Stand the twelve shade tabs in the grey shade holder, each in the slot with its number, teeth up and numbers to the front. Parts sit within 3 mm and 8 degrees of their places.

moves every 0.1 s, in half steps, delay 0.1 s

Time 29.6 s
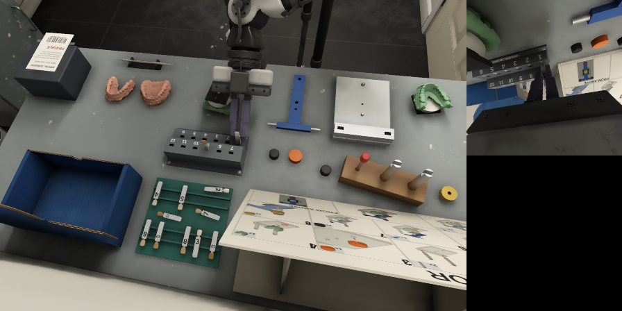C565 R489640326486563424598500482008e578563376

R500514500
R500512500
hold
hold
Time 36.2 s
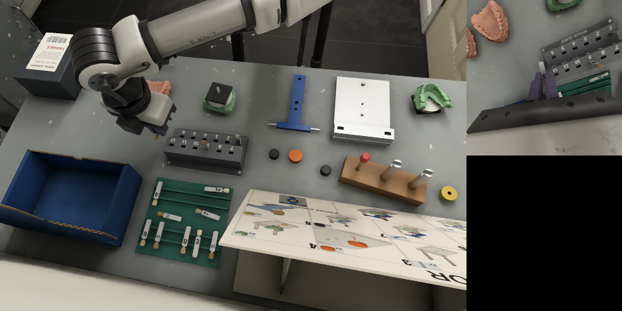C565 R449637332504599512593501464008e531570355

R477566568502512500500
R481564552500510500500
R488550532500506500500
R494534518
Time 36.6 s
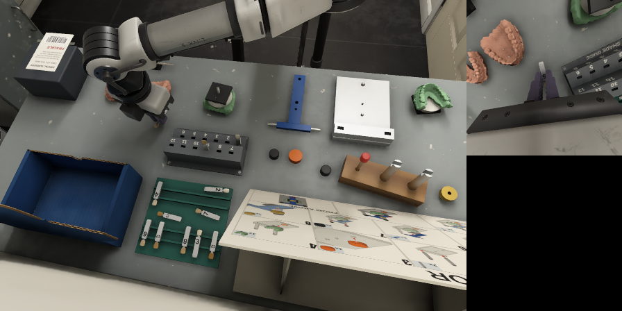C565 R445649344505599512590501457008e529575354

R500518506
R500510500
R500506498
hold
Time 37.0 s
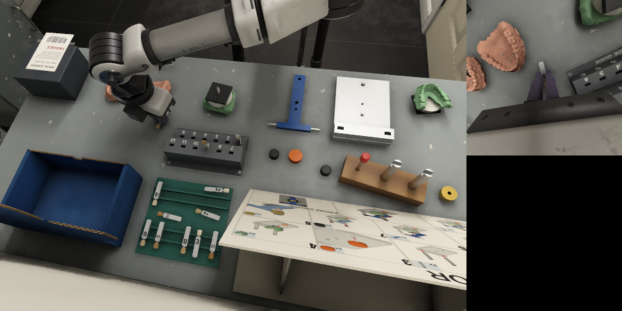C565 R445652344505599513590501457008e529577354

R500502500
hold
hold
R500500500500500500510
R500500500500500500507
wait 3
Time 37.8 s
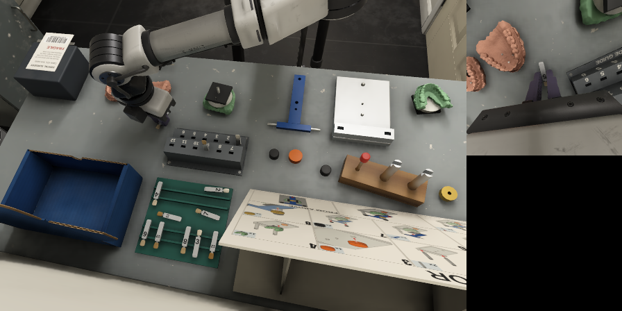C565 R445652344505599513590501457015e529577354

hold
R500500500502500498500
R500498500508500496500
R500496500518500492500
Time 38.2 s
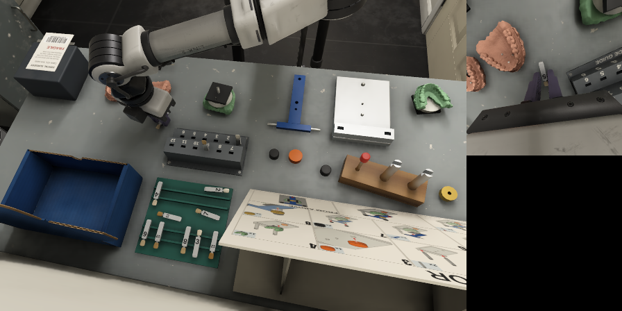C565 R445652344506599515590501457015e528577354

R500494500528502488500
R498494500536502483500
R498494500538500481500
R500498502538500481500
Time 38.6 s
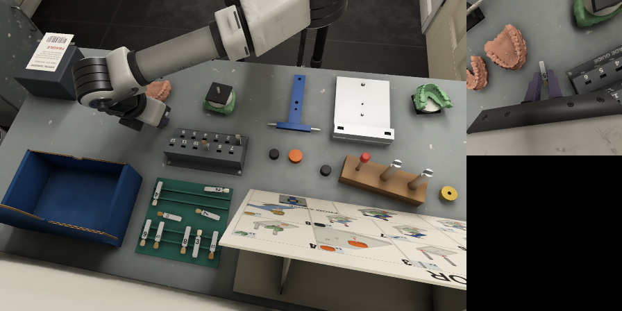C565 R445650344516592536590501457015e519581354

R500500500538500483500
R500500500532500486500
R498500500524500488500
R500500502514500492500
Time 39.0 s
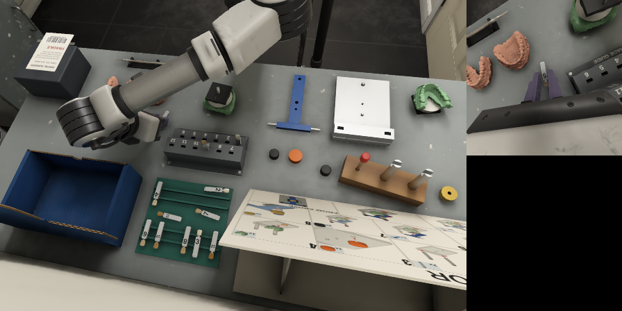C565 R445650344525579555590501457015e508587355

R500500500
R500500498502500500500
R500500500
hold
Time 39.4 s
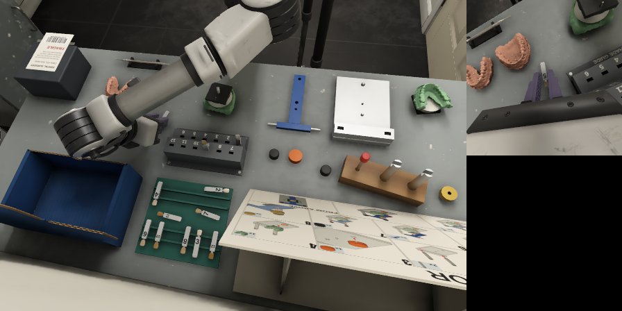C565 R445650344526577558590501457015e506588355

R500500500500500500485
hold
hold
hold
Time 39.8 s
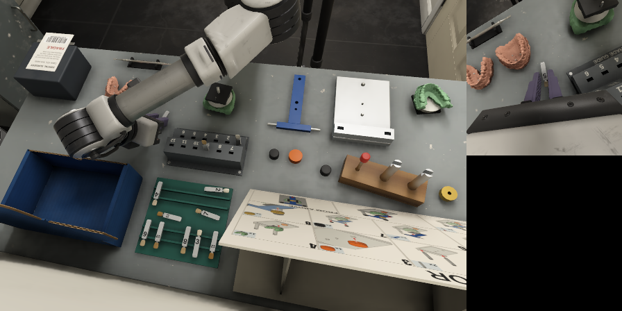C565 R445650344526577558590501457011e506588355

hold
hold
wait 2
R500486500498500500500e498476498
R500474500496500500500
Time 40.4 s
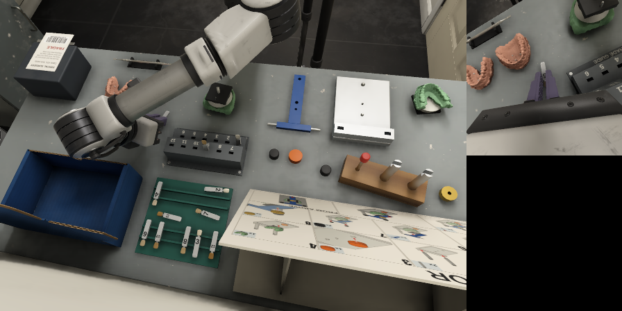C565 R445650344526577558590501457008e506587355

R504466498484500502500e520446496
R508470498474498504500e540440495
R512472494464496507500e556434497
R512476494460496509500
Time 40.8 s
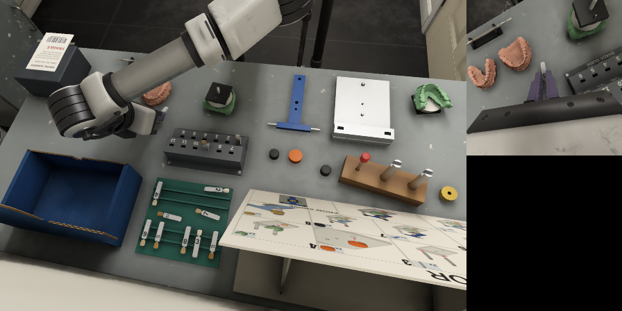C565 R446644344524586545591497458008e512575355

R514482492460496509500
R516482490460496509500
R518484488462496509500e558462507
R520484488460496509500e556464509
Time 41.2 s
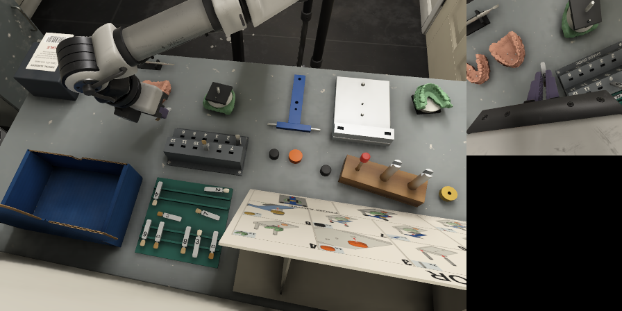C565 R449640342517596520592491462008e524565356

R522486488460494511500e554464511
R522486486460494511500
R522488486462494513500
R522490486462496513500
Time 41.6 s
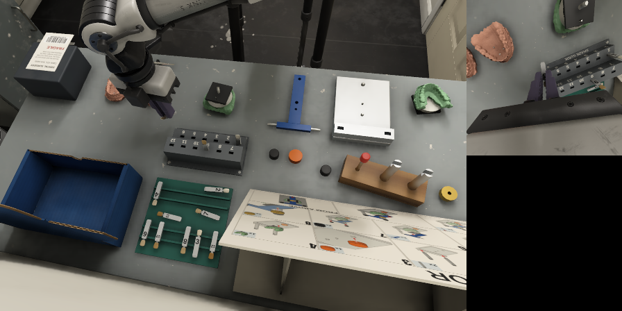C565 R453637339510599493594489469008e534558358

R524492484462496513500e550480515
R524492484462496513500e552504509
R522496484462496515500e552522505
R522496486462496515500e546510509
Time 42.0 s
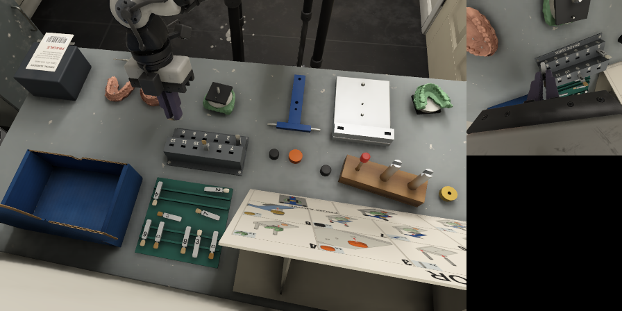C565 R458636336501595467596490475008e545557361

R520498486462496515500e538500511
R520498486460496515500e532494512
R518500484460496517500e528502508
R516502486462496517500e524512504
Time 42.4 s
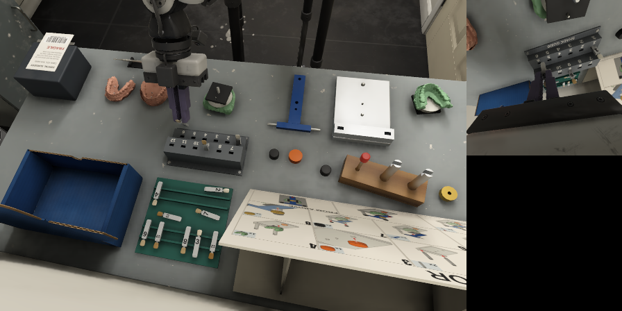C565 R462635333492582443598495480008e551557363

R514504488464498517500e520520502
R512506490466498517500e516524500
R510508492474498512500
R506510494484500508500
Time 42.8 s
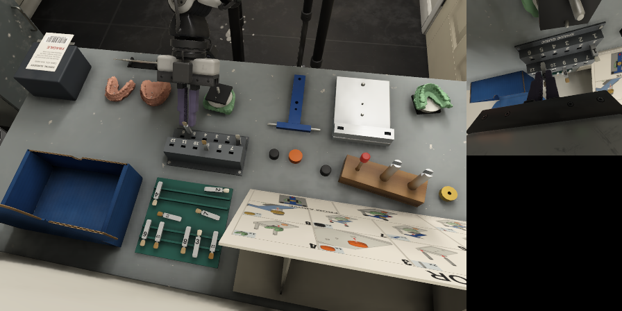C565 R464636331485566427598502482008e555561363

R504510496
hold
R500502500498500500500
hold
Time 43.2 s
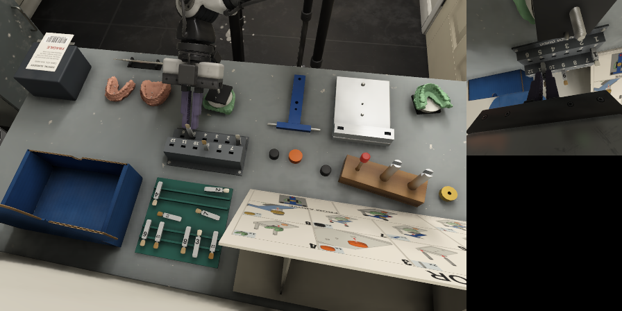C565 R464637331484564424598503482008e555563363

hold
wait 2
R500504500
R500506500
R500508500
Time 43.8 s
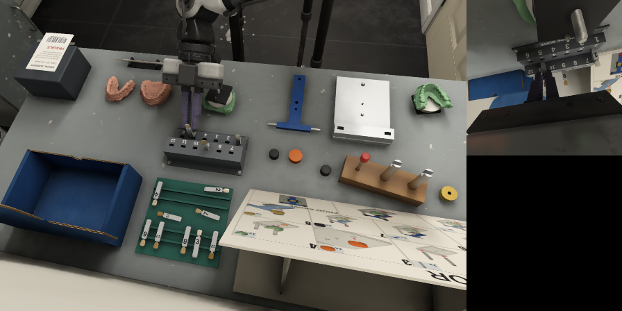C565 R464638331484563424598503482008e555563362

R500508500
R500508500
R500510500
R500512500
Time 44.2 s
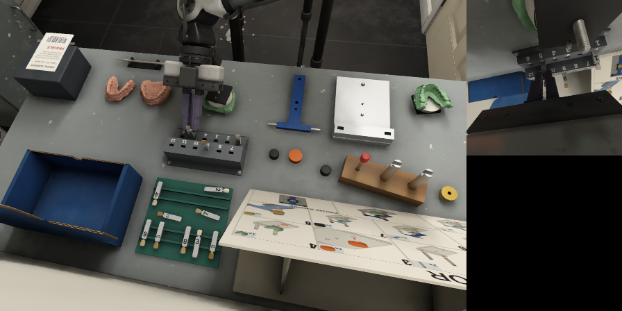C565 R464640331484563424598503482008e555564362

R500516500
R500514500
R500512500
hold
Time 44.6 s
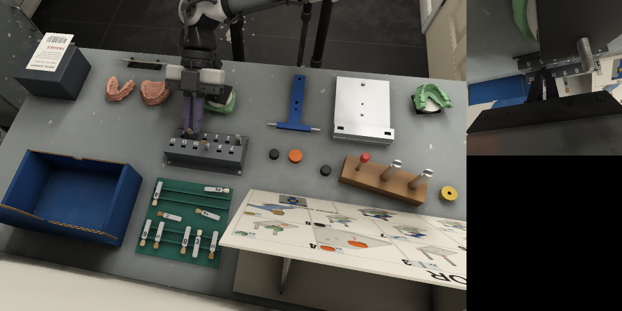C565 R464642331484563424598503482008e554566361

hold
hold
R500500500500500500510
R500500500500500500507
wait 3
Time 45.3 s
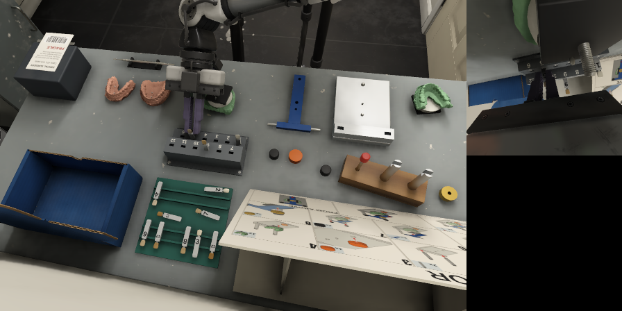C565 R464643331484563424598503482015e554566361

hold
R500496504
R502488512
R504480522
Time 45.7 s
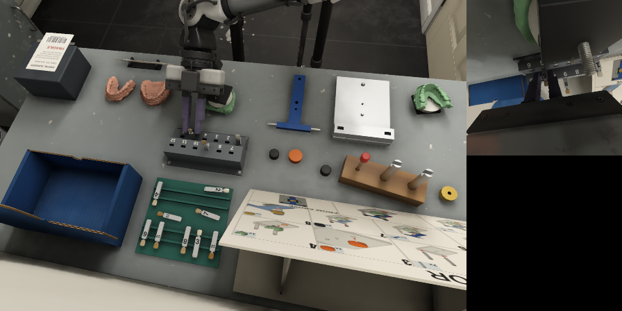C565 R464642332484563424598503482015e554566361

R506472528
R506470530
R504474526
R502482518
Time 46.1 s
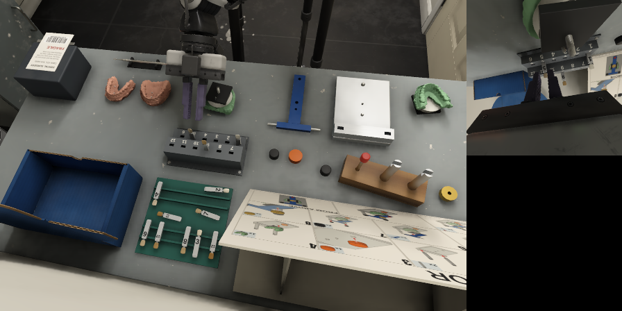C565 R466636337484563424598503481015e555562363

hold
hold
hold
hold
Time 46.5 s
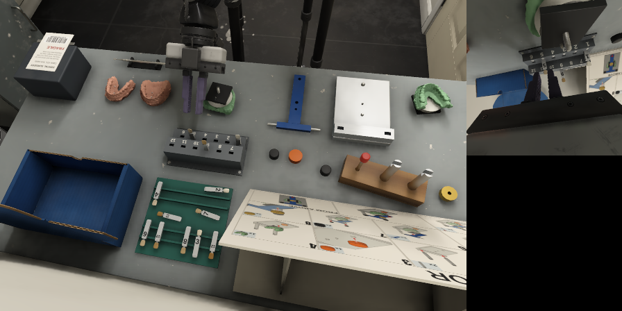C565 R466635338484563424598503482015e555561363

hold
R500494498504500500540
R502486494508500498540
R506486482520498496540
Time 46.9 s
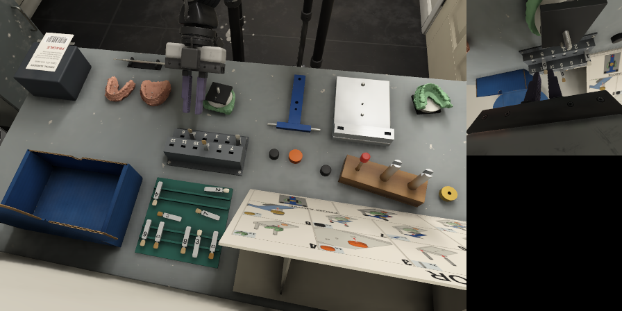C565 R466634338484565426598503482023e556560364

R512490470532498496537
R515492456540498495500
R519494448542498495500
R521496438542496493500
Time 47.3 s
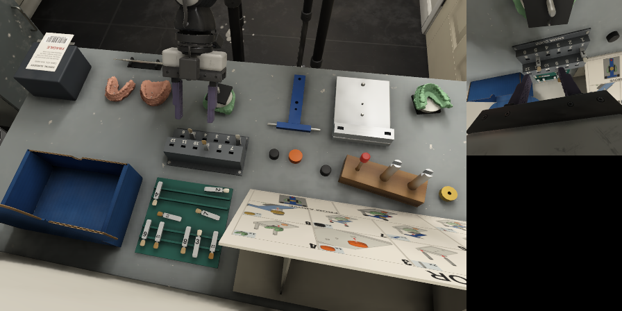C565 R469633330488582443599503484055e561556367

R523500432540496493500
R525508428540498493500
R525516428542498493500
R523528430542498493500
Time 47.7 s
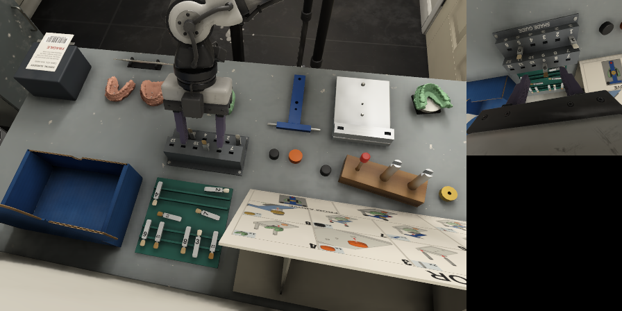C565 R474634315493595469599503486060e560558366

R521540438542496493500
R517548448538498493500
R515550458534498493500
R510544470522498496500
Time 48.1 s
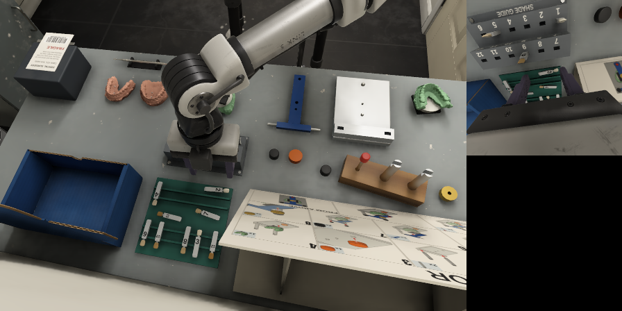C565 R477643305498600495599502488060e551569359

R506536482512498496500
R504522492
R502510498
hold
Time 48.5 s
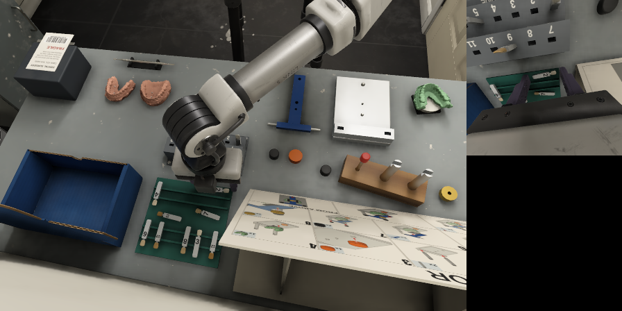C565 R478648302500600501599500489060e547573358

hold
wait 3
R498504500
R496508500
R498514500
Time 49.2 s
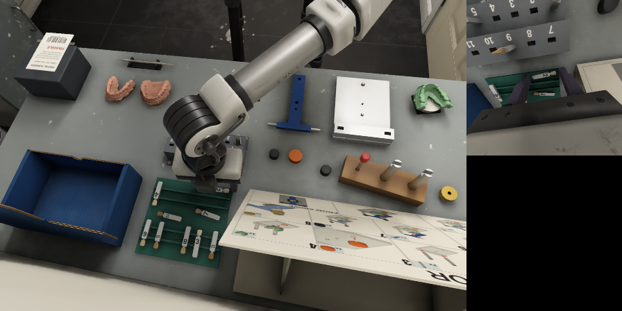C565 R478649302500600501599500489060e547573358

R500514500
R500512500
R500508500
hold
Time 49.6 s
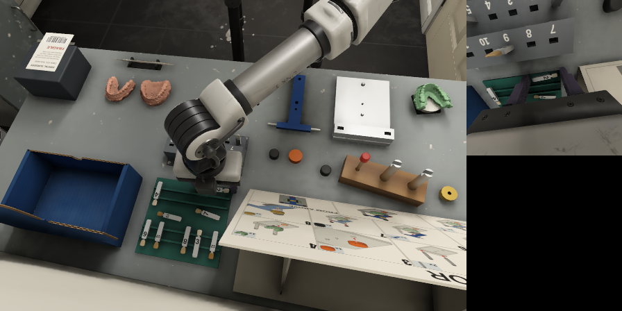C565 R477651302500600501599500489060e547574357

R500502500
hold
hold
R500500500500500500486
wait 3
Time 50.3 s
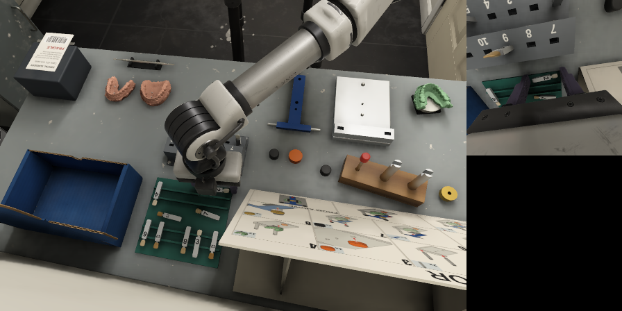C565 R477651303500600501599500489053e547574357

hold
hold
R500500500500500500495
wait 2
R500490500
R494480502
R474474508
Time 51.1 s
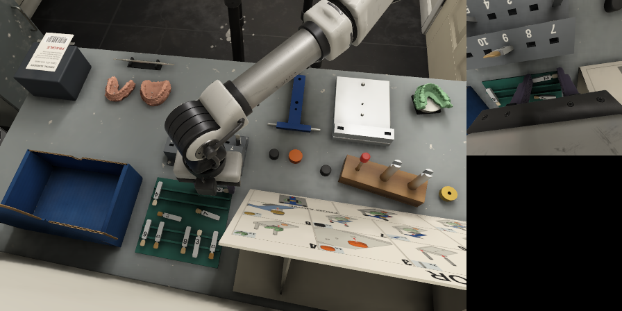C565 R477650302500600501599500489050e547573358

R450478513
R434492517
R434510515
R454522511
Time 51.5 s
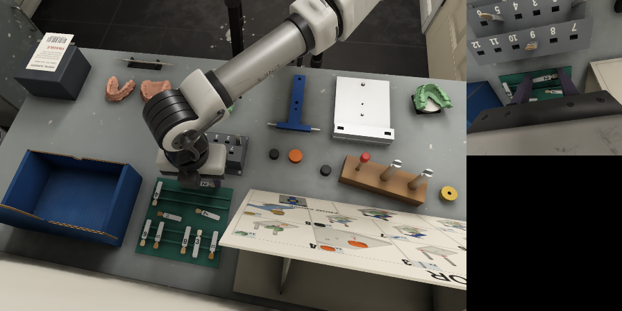C565 R468647305500600501599500489050e539573356

R476522504500500502500
R494514502
R498508502
R500504500
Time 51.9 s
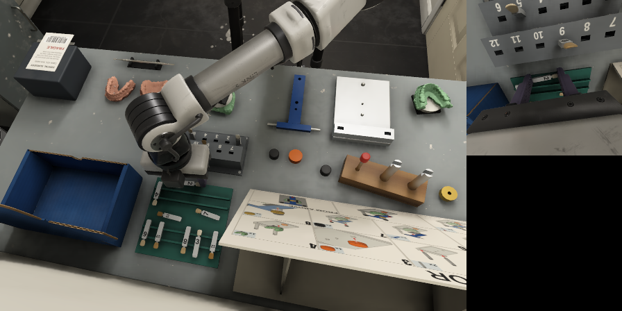C565 R463651306499600501599501489050e537575355

R500502500
hold
hold
R500500500500500500510
hold
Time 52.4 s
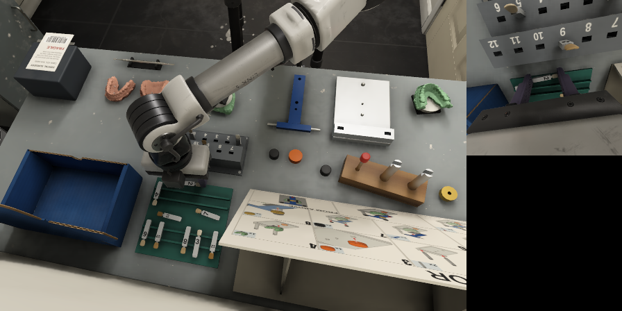C565 R463651306499600501599501489050e537575355

hold
hold
R500498500
R500492500
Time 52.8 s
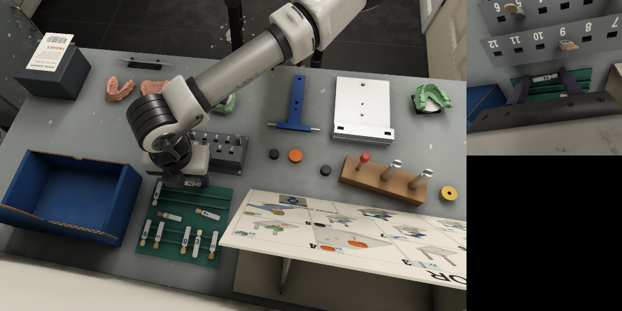C565 R463651306499600501599501489060e537575355

R500486500
R500482500
R500486500
R500492500
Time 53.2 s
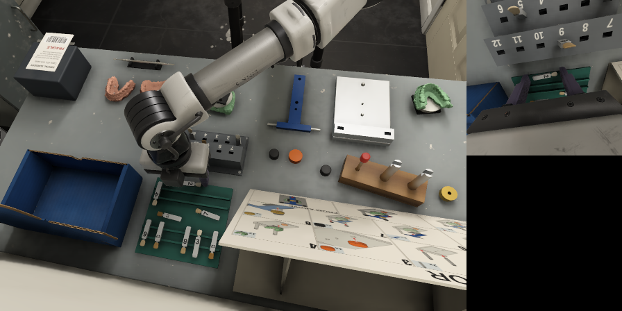C565 R463649306499600501599501489060e537573355

hold
hold
R500492500500498500460
R500486500500494502460
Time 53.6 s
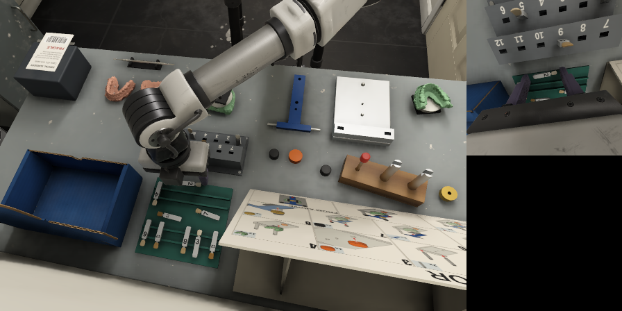C565 R463648306499600501599501490060e537573356

R500486500502484506460
R500490500502472512463
R500494500504466514500
R500494500504464514500
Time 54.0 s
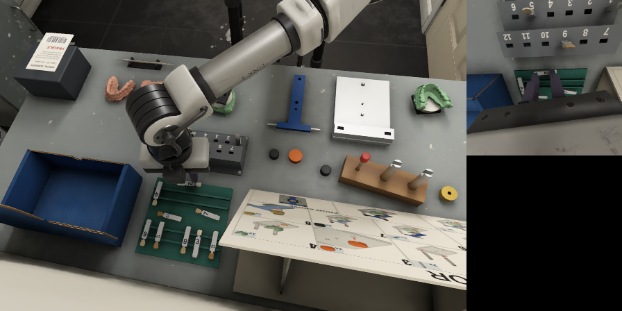C565 R463645306493600502600507506015e541573356

R500494500506464514500
R500494500506464516500
R500496500508464516500
R502496500508464514500
